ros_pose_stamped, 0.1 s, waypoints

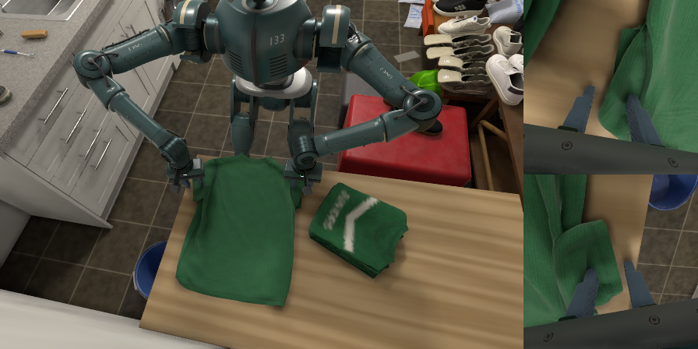R 426 -185 835, 0 1 -100, 30 -95 -1, 34. L 379 174 838, 0 -1 -100, 2 -100 1, 41. Base. Camera 837 200 1738, -46 -16 -87, -19 98 -8
right_pose: {position: {x: 0.4263, y: -0.1853, z: 0.8355}, orientation: {x: -0.988, y: -0.153, z: -0.002, w: 0.003}}
right_gripper: {position: 0.0338}
left_pose: {position: {x: 0.3793, y: 0.1744, z: 0.8377}, orientation: {x: 1.000, y: 0.008, z: 0.002, w: 0.003}}
left_gripper: {position: 0.0409}
base: {forward: 0.0000, left: 0.0000, turn_left: 0.000}

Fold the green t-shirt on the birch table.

right_pose: {position: {x: 0.4259, y: -0.1843, z: 0.8335}, orientation: {x: -0.988, y: -0.157, z: -0.001, w: 0.003}}
left_pose: {position: {x: 0.3795, y: 0.1748, z: 0.8372}, orientation: {x: 1.000, y: 0.013, z: 0.001, w: 0.001}}
base: {forward: 0.0005, left: 0.0002, turn_left: 0.000}
